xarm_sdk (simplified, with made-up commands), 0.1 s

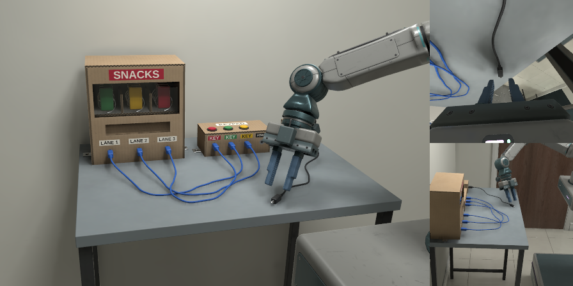R 495 97 46, -33 38 -86, -76 -64 0, 32. Camera -286 460 441, 90 -26 -34, -26 -96 3
arm.set_servo_cartesian([494.9, 97.1, 45.6, 179.8, 30.2, -50.0])
arm.set_gripper_position(246)

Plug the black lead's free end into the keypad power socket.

arm.set_servo_cartesian([496.7, 96.0, 21.5, 179.8, 30.2, -50.5])
